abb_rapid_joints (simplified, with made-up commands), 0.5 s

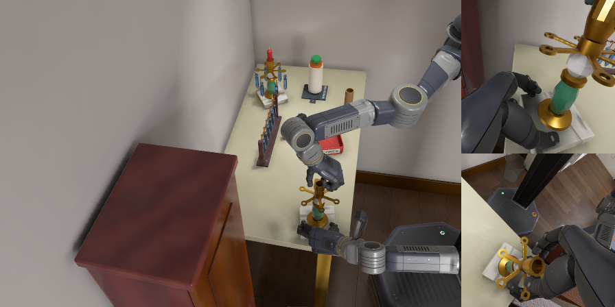R joints -36 89 78 18 -68 -115 -154, 535 48 207, 21 -2 -98, -97 9 -21, 39, tips 15 20 125, 24 73 126, 6 74 125, -10 40 66, -21 39 59. L joints 54 27 -68 75 80 -44 -7, 541 82 40, -3 -77 -64, -99 12 -9, 73, tips 21 -4 125, 24 -91 126, 9 -92 125, -10 -40 64, -21 -40 58. Torso joints 585. Base. Camera 724 829 1215, 5 -68 -73, -99 5 -11
T_ROB_R: MoveAbsJ [-36.1,89.0,78.5,18.5,-68.5,-115.3,-154.3], v10, fine, tool0;
T_ROB_R: g_MoveTo 38.7;
T_ROB_R: Set_thumb [15.3,19.8,124.5];
T_ROB_R: Set_index [23.7,73.3,125.5];
T_ROB_R: Set_middle [6.1,73.8,125.2];
T_ROB_R: Set_ring [-10.2,40.2,66.4];
T_ROB_R: Set_little [-21.4,38.9,59.5];
T_ROB_L: MoveAbsJ [53.6,26.8,-68.1,74.9,79.6,-44.4,-7.0], v10, fine, tool0;
T_ROB_L: g_MoveTo 72.5;
T_ROB_L: Set_thumb [20.8,-4.1,124.6];
T_ROB_L: Set_index [23.7,-91.2,125.7];
T_ROB_L: Set_middle [8.8,-92.1,124.9];
T_ROB_L: Set_ring [-10.0,-40.3,63.9];
T_ROB_L: Set_little [-21.4,-39.7,58.0];
Set_torso [585.2];
Set_base [0.0,0.0,0.0];

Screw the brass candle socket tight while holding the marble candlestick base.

T_ROB_R: MoveAbsJ [-35.8,89.1,78.6,17.8,-68.4,-115.2,-154.0], v10, fine, tool0;
T_ROB_R: g_MoveTo 26.3;
T_ROB_R: Set_thumb [15.4,26.3,124.5];
T_ROB_R: Set_index [23.7,65.7,125.6];
T_ROB_R: Set_middle [6.1,67.1,125.2];
T_ROB_R: Set_ring [-10.3,40.4,65.5];
T_ROB_R: Set_little [-21.0,38.8,59.6];
T_ROB_L: MoveAbsJ [53.3,26.7,-68.2,74.2,79.4,-44.2,-7.3], v10, fine, tool0;
T_ROB_L: g_MoveTo 75.0;
T_ROB_L: Set_thumb [14.7,-2.1,124.6];
T_ROB_L: Set_middle [6.8,-92.1,125.6];
T_ROB_L: Set_ring [-10.0,-40.3,64.8];
T_ROB_L: Set_little [-21.1,-39.7,58.3];
